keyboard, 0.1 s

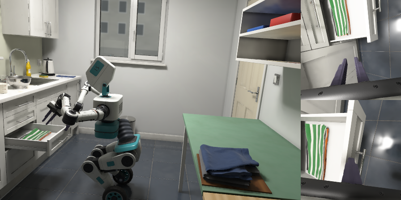R -732 776 2130, -43 90 3, 90 43 -6, 0. L -775 600 1791, -61 79 5, 79 62 -6, 24. Base. Camera 1353, 1 20 98, 100 -7 0

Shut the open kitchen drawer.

R> a13 w1 j1
